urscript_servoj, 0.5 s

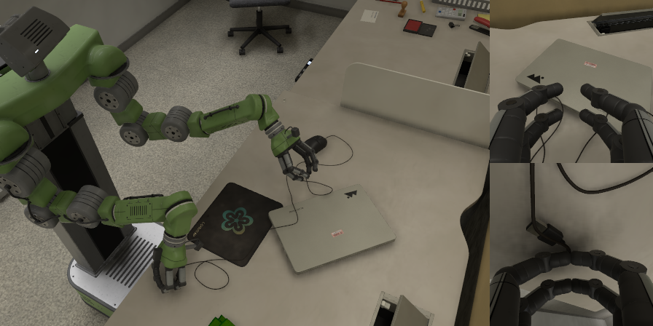R joints -13 2 94 17 37 -159 98, 533 -213 13, -1 -50 -87, 88 -41 23, 0, tips 18 -6 132, 18 5 132, -18 5 132, -18 -6 132. L joints 14 12 83 25 50 -84 86, 746 261 120, 79 -23 -58, -28 -96 0, 20, tips 18 18 146, 18 -18 147, -18 -18 146, -18 19 147. Torso joints 523. Camera 1016 -528 1075, -36 57 -74, 87 48 -5
servoj([-0.2351, 0.0392, 1.6414, 0.2952, 0.6525, -2.7808, 1.7064]) # right
rq_move(255) # right
set_thumb([0.018, -0.006, 0.132]) # right
set_index([0.018, 0.005, 0.132]) # right
set_middle([-0.018, 0.005, 0.132]) # right
set_ring([-0.018, -0.006, 0.132]) # right
servoj([0.2515, 0.2062, 1.4512, 0.4359, 0.8803, -1.4705, 1.5073]) # left
rq_move(214) # left
set_thumb([0.018, 0.018, 0.146]) # left
set_index([0.018, -0.018, 0.147]) # left
set_middle([-0.018, -0.018, 0.146]) # left
set_ring([-0.018, 0.019, 0.147]) # left
set_torso([0.523])

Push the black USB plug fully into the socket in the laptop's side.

servoj([-0.1648, -0.0795, 1.6937, 0.4460, 0.8065, -2.7776, 2.0277]) # right
rq_move(254) # right
set_thumb([0.018, -0.001, 0.128]) # right
set_index([0.018, -0.004, 0.127]) # right
set_middle([-0.018, -0.004, 0.127]) # right
set_ring([-0.018, 0.004, 0.126]) # right
servoj([0.2513, 0.2081, 1.4773, 0.3978, 0.8769, -1.4584, 1.4982]) # left
rq_move(213) # left
set_index([0.018, -0.019, 0.146]) # left
set_middle([-0.018, -0.019, 0.146]) # left
set_torso([0.522])
